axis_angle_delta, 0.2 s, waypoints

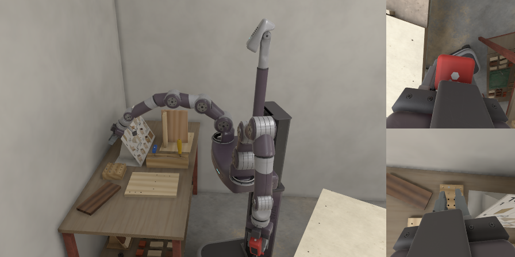R 702 -356 1016, 57 -16 -81, -4 -98 17, 21. L 88 470 929, 0 1 -100, 77 -64 0, 46. Base. Camera 494 1296 1908, -15 -88 -45, -98 17 0

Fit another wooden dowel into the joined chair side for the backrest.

right position: 0.1 1.7 -4.8; rotation: 0.68 0.27 -0.69 9.9
left position: 0.0 -0.1 0.1; rotation: 0.43 -0.39 -0.81 0.7; gripper: 3.6
base: 0.0 0.0 0.0
